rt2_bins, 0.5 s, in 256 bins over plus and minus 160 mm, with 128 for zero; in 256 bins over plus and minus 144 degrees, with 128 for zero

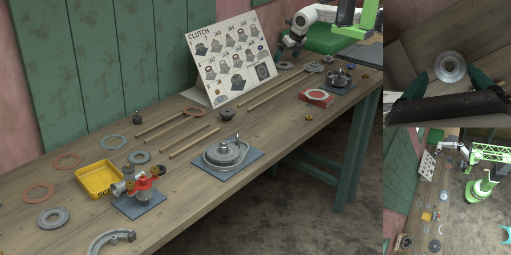R 923 -308 872, 39 -11 -91, -29 -96 0, 94. Base. Camera -58 1252 1625, 61 -59 -53, -71 -71 -2

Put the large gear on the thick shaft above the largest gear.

0 128 127 126 128 128 128 0 128 128 128
